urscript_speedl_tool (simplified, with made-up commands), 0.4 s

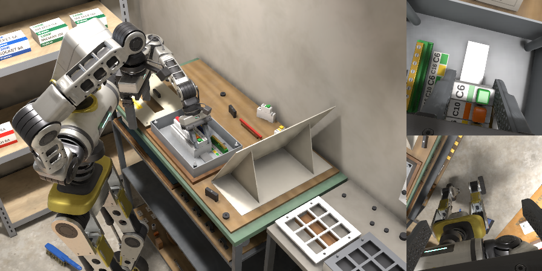R -184 749 969, 0 100 0, -19 0 -98, 110. L -35 1201 1343, 25 89 -38, -84 1 -55, 44. Base. Camera 1281, -2 66 76, 100 3 0

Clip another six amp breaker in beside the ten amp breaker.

right: speedl(in_tool([0.000, 0.000, 0.000, 0.00, 0.00, 0.00]), a=5)
right: rq_move(0)
left: speedl(in_tool([0.000, 0.000, -0.001, 0.01, 0.00, 0.00]), a=5)
left: rq_move(127)
set_base([0.000, 0.000, 0.000])
